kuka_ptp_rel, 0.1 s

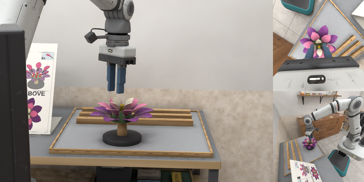R joints 45 24 90 1 69 -157, 441 -382 171, -3 5 -100, 93 36 -1, 30. Torso joints 411. Camera -757 -1 464, 91 -34 -23, -34 -94 1

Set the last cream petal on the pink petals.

PTP_REL {A1 0.08, A2 -0.61, A3 -2.28, A4 -0.01, A5 2.89, A6 -0.05}
